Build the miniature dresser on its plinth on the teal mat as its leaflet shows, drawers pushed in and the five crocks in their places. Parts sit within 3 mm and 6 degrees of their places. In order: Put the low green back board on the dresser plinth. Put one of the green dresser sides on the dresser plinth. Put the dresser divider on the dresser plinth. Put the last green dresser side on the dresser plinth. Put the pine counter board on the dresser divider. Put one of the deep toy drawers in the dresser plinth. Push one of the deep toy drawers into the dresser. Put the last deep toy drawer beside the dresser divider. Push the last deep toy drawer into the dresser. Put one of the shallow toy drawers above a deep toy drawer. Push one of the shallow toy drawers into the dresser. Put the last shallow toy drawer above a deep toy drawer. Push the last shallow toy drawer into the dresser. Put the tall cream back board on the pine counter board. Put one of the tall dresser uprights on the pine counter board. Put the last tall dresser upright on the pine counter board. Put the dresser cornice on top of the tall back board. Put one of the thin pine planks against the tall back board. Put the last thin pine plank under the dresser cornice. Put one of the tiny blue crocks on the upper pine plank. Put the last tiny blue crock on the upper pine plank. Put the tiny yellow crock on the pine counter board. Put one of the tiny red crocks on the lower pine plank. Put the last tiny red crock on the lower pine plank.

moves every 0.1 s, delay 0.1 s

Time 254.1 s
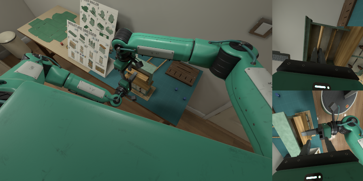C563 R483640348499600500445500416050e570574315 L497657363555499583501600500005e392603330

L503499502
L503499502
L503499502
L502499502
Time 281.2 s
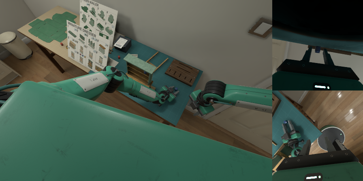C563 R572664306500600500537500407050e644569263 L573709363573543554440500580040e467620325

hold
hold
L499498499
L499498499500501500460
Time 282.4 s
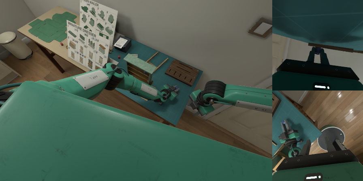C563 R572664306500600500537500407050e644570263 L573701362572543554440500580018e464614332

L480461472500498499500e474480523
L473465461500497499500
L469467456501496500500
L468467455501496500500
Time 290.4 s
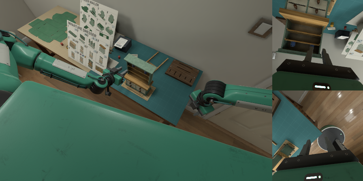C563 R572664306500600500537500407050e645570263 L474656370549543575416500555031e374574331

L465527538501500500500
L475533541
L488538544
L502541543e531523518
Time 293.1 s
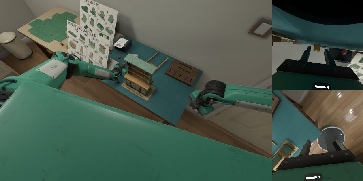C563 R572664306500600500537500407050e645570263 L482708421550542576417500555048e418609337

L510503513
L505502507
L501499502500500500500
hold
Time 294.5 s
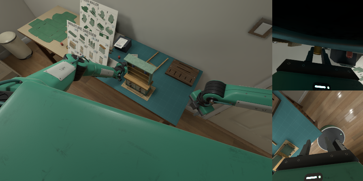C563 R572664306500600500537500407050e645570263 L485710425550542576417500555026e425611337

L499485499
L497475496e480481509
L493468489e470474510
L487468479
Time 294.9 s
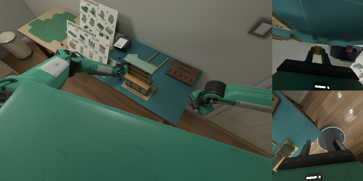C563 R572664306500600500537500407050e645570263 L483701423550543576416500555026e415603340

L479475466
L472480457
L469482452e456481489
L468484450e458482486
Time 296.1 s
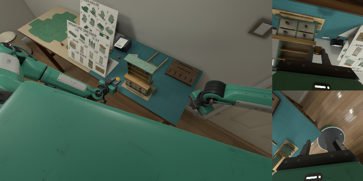C563 R572664306500600500537500407050e645570263 L472678361550542576417500555026e379589329

L543493469e527520510
L536495480e525517509
L528497492e521511508
L521499503
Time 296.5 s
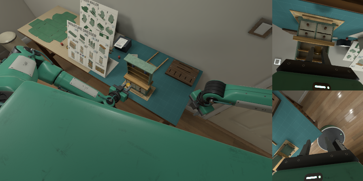C563 R572664306500600500537500407050e645570263 L488676352550542576416500555026e389597333

L516501511
L511501511
L504500506
hold
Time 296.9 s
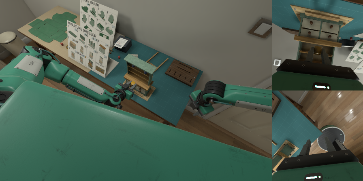C563 R572664306500600500537500407050e645570263 L493677356550542576417500555026e393598334

hold
hold
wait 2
L500500499
hold
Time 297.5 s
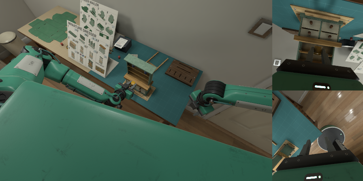C563 R572664306500600500537500407050e645570263 L492677356550542576417500555026e393598334

hold
hold
L504499507
L510500515
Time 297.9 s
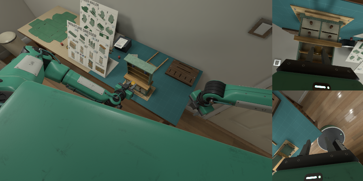C563 R572664306500600500537500407050e645570263 L493677358550542576417500555026e394598335

L514501520
L515500521e515497510
L513500520
L511501517499500500500
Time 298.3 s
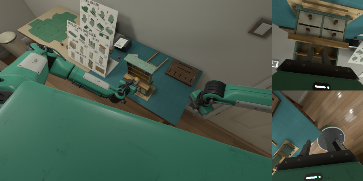C563 R572664306500600500537500407050e645570263 L500678368550542576417500555026e399597338

L509501512
L506501509
L503500505
hold
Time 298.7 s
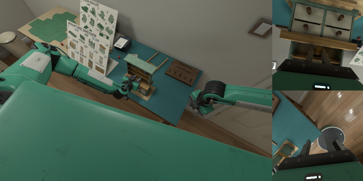C563 R572664306500600500537500407050e645570263 L502679372550543575417501555026e402597339

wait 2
L499500499
L500501499
L500501499
L500501499
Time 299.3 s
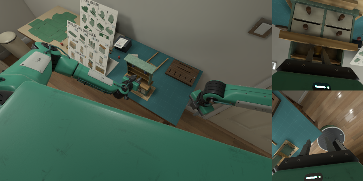C563 R572664306500600500537500407050e645570263 L503679371550543575417501555026e402598339

L499501499
L499501499
L499499499
hold
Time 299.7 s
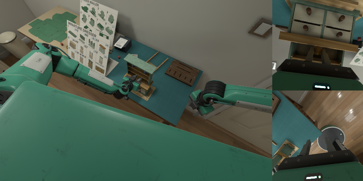C563 R572664306500600500537500407050e645570263 L502679372550542575417501555026e402598339

hold
hold
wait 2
L500499499501500500513
hold
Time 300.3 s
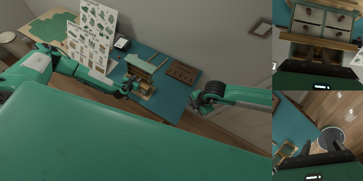C563 R572664306500600500537500407050e645570263 L502679371550542575417500555032e402598339

hold
hold
L497497496
L493494490
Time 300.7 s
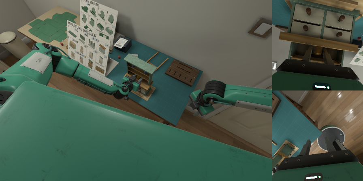C563 R572664306500600500537500407050e645570263 L502679371550542576417500555039e402598339

L489492483
L485492477
L484492473
L486488472
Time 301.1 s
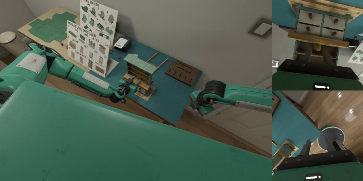C563 R572664306500600500537500407050e645570263 L496676362550542576417500555039e395597336

L493480475e491493499
L504472482
L513466487
L515464489
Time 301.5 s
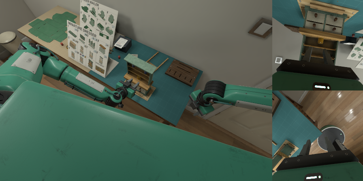C563 R572664306500600500537500407050e645570263 L497664353550542575417500555039e393594336

L514466491
L511474492
L507483495501501500500
L503492498
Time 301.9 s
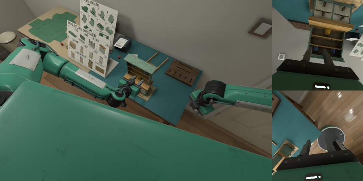C563 R572664306500600500537500407050e645570263 L502653350550542575417500556039e394592338

hold
hold
L505501507500500500494e508497505
L512502516
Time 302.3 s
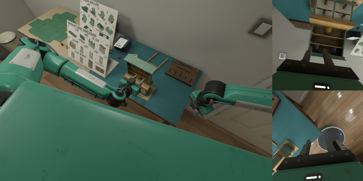C563 R572664306500600500537500407050e645570263 L503653352551542575417500556036e396591339

L515503520
L515503519499500500500
L512502516
L509500514
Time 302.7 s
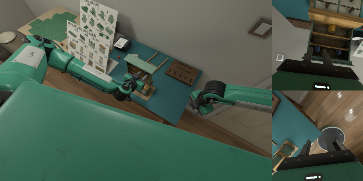C563 R572664306500600500537500407050e645570263 L509655360550543575417500556033e400591342

L508499513
L507499511
L504500506
hold
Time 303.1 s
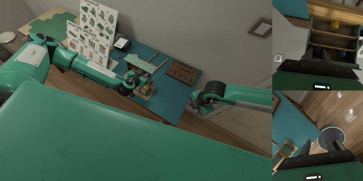C563 R572664306500600500537500407050e645570263 L512655365550543575417500556033e403590343

hold
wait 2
L499499499500500500467
hold
hold
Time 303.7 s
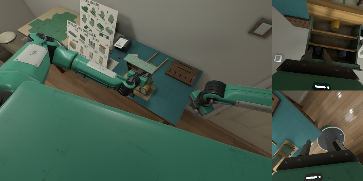C563 R572664306500600500537500407050e645570263 L512655365550543575417500556018e403590343

L500499499
hold
L500498499
hold
L499498500
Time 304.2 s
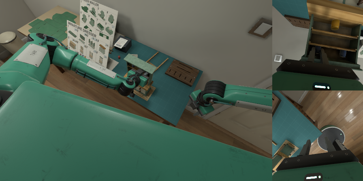C563 R572664306500600500537500407050e645570263 L512655365550543575417500556018e403590343

L498499500
hold
L499500499
L499500499
hold
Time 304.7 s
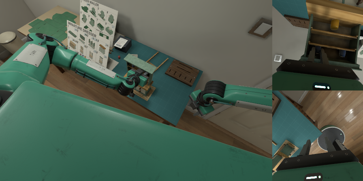C563 R572664306500600500537500407050e645570263 L512655365550543575417500556018e403590343

hold
L499499499500500500513
hold
L500499499
hold
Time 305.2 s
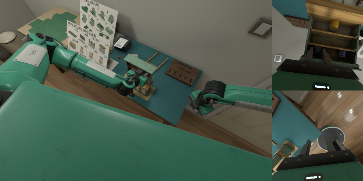C563 R572664306500600500537500407050e645570263 L512655365550543575417500556031e402590343

L497497495
L492493488e495496500
L486491480e490496497
L481492473e485500493
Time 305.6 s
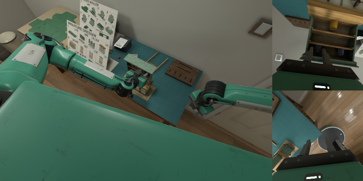C563 R572664306500600500537500407050e645570263 L509652361550543575417500556031e400589342

L472495471500497500500e481502490
L460498475500493500500
L449500484500487500500
L438503494500480500500
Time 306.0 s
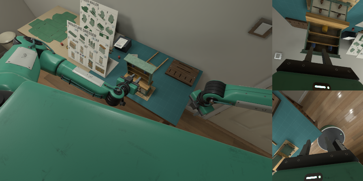C563 R572664306500600500537500407050e645570263 L492651351542543580411500546031e389590336

L432505500499475500500e473501481
L430505500499472501500e477500483
L429505500499469501500e480502482
L428505499499466500500e482502483
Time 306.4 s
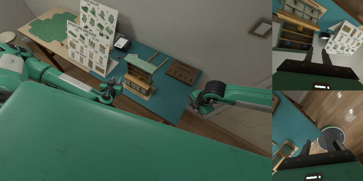C563 R572664306500600500537500407050e645570263 L462654351506545589400500507031e377590327

L428505498499464500500
L428504497499464500500
L428504496498464500500
L429505494498463500500
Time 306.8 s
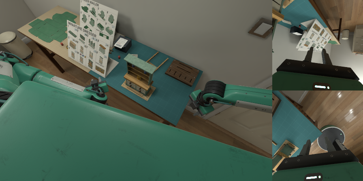C563 R572664306500600500537500407050e645570263 L430656350461548579411500455031e368589319

L429505493499464499500e483488486
L430505493499465499500
L431504493499466499500
L432505493499468499500
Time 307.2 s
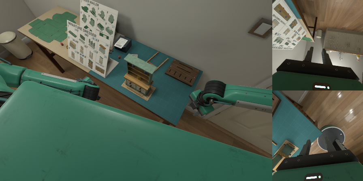C563 R572664306500600500537500407050e645570263 L399659347427550547445500416031e360583311

L436504493500472499500
L440503493500475499500
L451502494500481499500
L465502496500488499500
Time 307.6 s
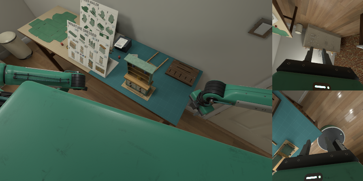C563 R572664306500600500537500407050e645570263 L373661344416551518480500402031e353574305

L480501497500493499500
L493499498
hold
hold
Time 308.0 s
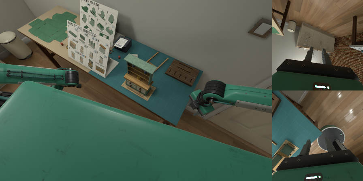C563 R572664306500600500537500407050e645570263 L368661344415552512486500401031e352572303

hold
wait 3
L501498499 B502503498
B508510491
B516520482
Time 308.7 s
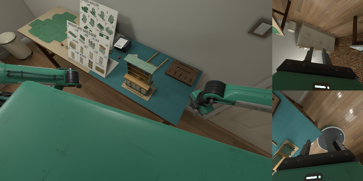C562 R572664307500600501537501407050e645570265 L368661345415552513486501401031e351572305

L499502502 B524529475
B531537468
B536542463
B538546459
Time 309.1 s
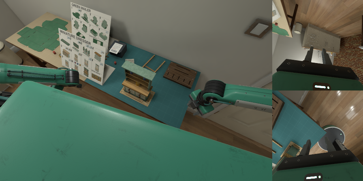C563 R572664307500600500537500407050e645570264 L368661345415552512486500401031e352573304

B538546459
B537544461
B534540465
B528533470
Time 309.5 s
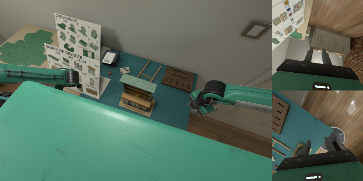C563 R573664306500600500537500407050e646570263 L368662344415552512486500401031e352572303

B521525477
B512515486
hold
hold
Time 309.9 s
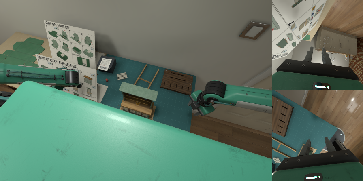C563 R573664305500600500537500407050e646569261 L368662343415552512486500401031e352572301

hold
hold
hold
hold
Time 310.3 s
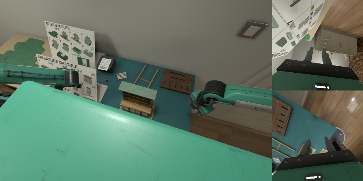C563 R572664306500600500537500407050e645570264 L368661344415552512486500401031e352572303

hold
hold
hold
hold
